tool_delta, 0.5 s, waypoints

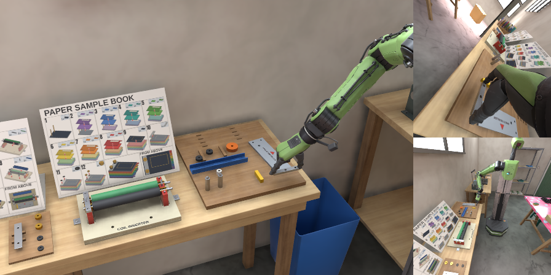R 256 988 1194, -4 97 22, -96 2 -26, 59, tips 15 -3 125, 15 98 126, 6 44 64, -10 42 57. Base. Camera 1052, -1 58 81, 100 1 0

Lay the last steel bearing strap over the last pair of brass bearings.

R432532433506487550486t500507501i500492502m500500500r499501499
